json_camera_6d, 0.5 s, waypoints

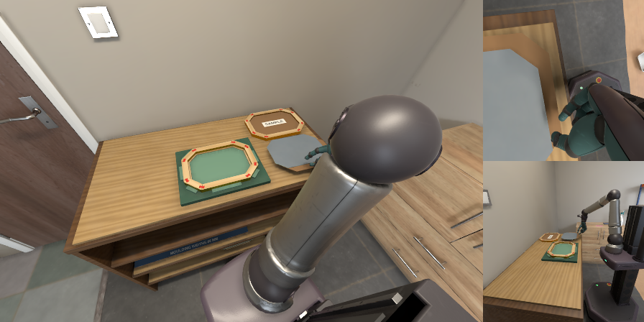R 268 0 702, -61 22 76, 60 75 27, 8, tips 15 30 125, 16 64 126, 7 42 72, -10 40 64, -21 40 58. Base. Camera 603, 0 -68 -73
{"arm": {"position": [0.268, 0.000, 0.702], "rotation": [0.510, -0.628, 0.588, 0.604, 0.748, 0.274], "gripper": 0.008, "thumb": [0.015, 0.030, 0.125], "index": [0.016, 0.064, 0.126], "middle": [0.007, 0.042, 0.072], "ring": [-0.010, 0.040, 0.064], "little": [-0.021, 0.040, 0.058]}, "base": [0.000, 0.000, 0.000]}

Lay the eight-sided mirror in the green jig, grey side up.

{"arm": {"position": [0.229, -0.016, 0.716], "rotation": [-0.446, -0.660, 0.605, 0.632, 0.246, 0.735], "gripper": 0.009, "thumb": [0.016, 0.030, 0.124], "index": [0.016, 0.064, 0.125], "middle": [0.007, 0.043, 0.074], "ring": [-0.010, 0.040, 0.065], "little": [-0.021, 0.040, 0.059]}, "base": [0.000, 0.000, 0.000]}
